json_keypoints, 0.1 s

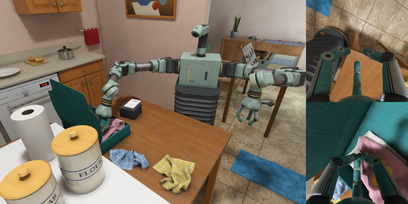R 641 -518 75, 48 -20 -86, -79 34 -52, 0, tips 0 -7 147, 7 4 147, -6 4 147. L 434 278 129, 0 0 -100, 86 50 0, 36, tips 0 26 146, 23 -13 147, -23 -13 147. Base. Camera 1335 -17 710, -84 -22 -50, -24 97 -1
{"right": {"points": [584.1, -493.6, 177.4, 649.0, -521.2, 79.8, 633.2, -514.4, 69.5], "thumb": [0.0, -7.4, 146.9], "index": [6.8, 3.7, 147.4], "middle": [-6.2, 4.0, 146.7]}, "left": {"points": [434.8, 277.3, 249.2, 458.7, 292.0, 129.1, 409.9, 263.6, 129.2], "thumb": [0.0, 25.8, 146.4], "index": [23.0, -13.4, 146.8], "middle": [-22.8, -12.9, 146.5]}, "base": [0.0, 0.0, 0.000]}

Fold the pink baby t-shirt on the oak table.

{"right": {"points": [559.4, -521.1, 177.9, 622.4, -552.5, 80.2, 607.1, -544.8, 69.9], "thumb": [0.0, -2.6, 144.4], "index": [0.7, 2.3, 144.5], "middle": [-0.3, 1.1, 143.9]}, "left": {"points": [434.3, 277.4, 249.6, 458.4, 292.0, 129.6, 409.3, 263.5, 129.7], "thumb": [0.0, 25.9, 146.4], "index": [23.8, -13.9, 146.8], "middle": [-23.0, -13.2, 146.7]}, "base": [-3.4, -4.3, 0.038]}
